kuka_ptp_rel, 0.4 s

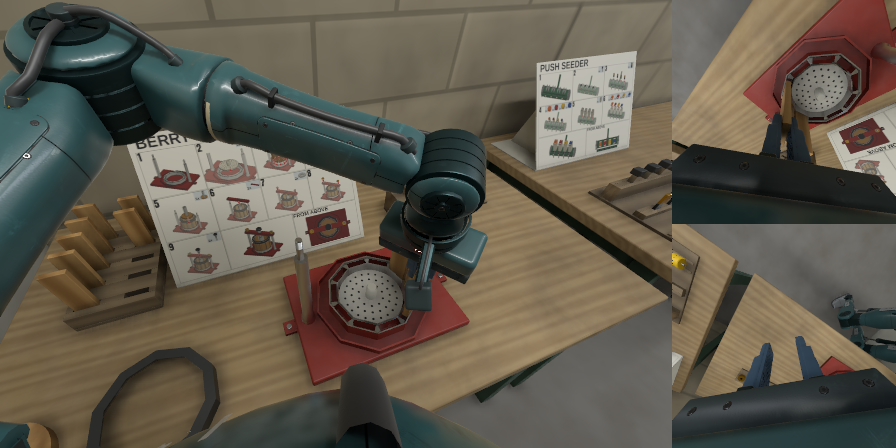R joints 125 67 -110 74 -80 106 -65, 455 -493 284, 0 0 -100, -95 31 0, 33. L joints 107 2 -101 104 88 -72 -107, 376 -98 157, 25 -13 -96, 49 87 1, 9. Torso joints 359. Base. Head 5 43. Camera 112 7 492, 73 6 -68, 8 -100 0

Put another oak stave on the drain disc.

L: PTP_REL {A1 -0.95, A2 0.57, A3 -0.72, A4 0.33, A5 -0.95, A6 0.91, A7 -0.02}
L: GRIP(0.0)
